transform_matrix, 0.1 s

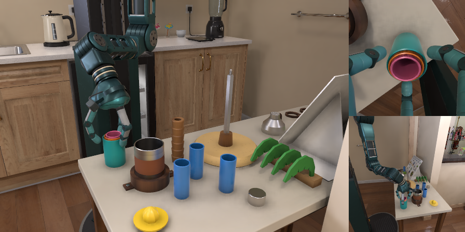R 222 -272 862, 0 0 -100, -100 10 0, 67, tips 0 -42 152, 36 21 153, -36 21 153. Base. Camera 795 -721 1202, -58 73 -37, 78 63 0
matrix: -0.100 -0.995 0.001 0.222 -0.995 0.100 -0.003 -0.272 0.003 -0.001 -1.000 0.862; gripper: 0.067; thumb: 0.000 -0.042 0.152; index: 0.036 0.021 0.153; middle: -0.036 0.021 0.153
base: 0.000 0.000 0.000

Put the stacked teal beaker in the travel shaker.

gripper: 0.060; thumb: 0.000 -0.038 0.152; index: 0.032 0.018 0.153; middle: -0.032 0.018 0.153
base: 0.000 0.000 -0.001
